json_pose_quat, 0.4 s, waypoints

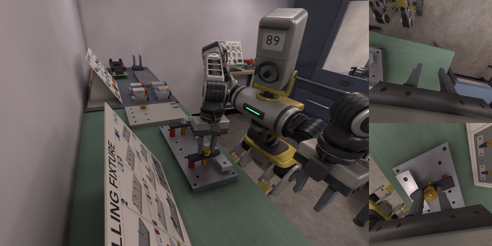R 408 87 67, 0 0 -100, 96 -26 0, 32. L 329 376 119, 0 0 -100, 8 100 0, 42. Base. Camera 722 474 449, -43 -75 -50, -88 47 6
{"right": {"position": [0.408, 0.087, 0.067], "rotation": [0.002, -0.795, -0.606, -0.001], "gripper": 0.032}, "left": {"position": [0.329, 0.376, 0.119], "rotation": [0.000, -0.042, -0.999, 0.000], "gripper": 0.042}, "base": [0.000, 0.000, 0.000]}

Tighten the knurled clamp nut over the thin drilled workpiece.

{"right": {"position": [0.408, 0.086, 0.067], "rotation": [0.000, -0.804, -0.595, -0.001], "gripper": 0.017}}
